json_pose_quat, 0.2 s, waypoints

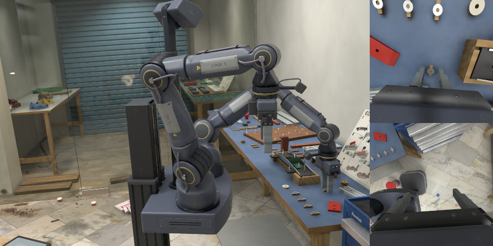R 289 -370 1213, 0 0 -100, 0 -100 0, 110. L 554 76 879, 1 0 -100, -27 96 -1, 34. Base. Camera 228 -1295 1499, -16 96 -24, 99 15 -6
{"right": {"position": [0.289, -0.370, 1.213], "rotation": [0.000, -1.000, 0.000, 0.001], "gripper": 0.110}, "left": {"position": [0.554, 0.076, 0.879], "rotation": [0.005, -0.137, 0.991, -0.003], "gripper": 0.034}, "base": [0.000, 0.000, 0.000]}

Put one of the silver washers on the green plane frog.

{"right": {"position": [0.289, -0.369, 1.213], "rotation": [0.000, -1.000, 0.000, 0.000]}, "left": {"position": [0.555, 0.077, 0.879], "rotation": [-0.003, -0.136, 0.991, 0.000], "gripper": 0.000}, "base": [0.001, 0.000, 0.000]}
